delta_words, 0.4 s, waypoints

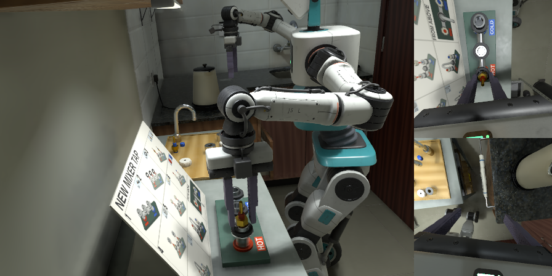R 97 297 1526, 0 100 0, 20 0 98, 128. L 39 434 596, 0 100 0, 99 0 13, 35. Base. Camera 1367, -3 37 93, 100 9 0

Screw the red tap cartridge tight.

R right 0 L right 0 ccw 51 B500500500
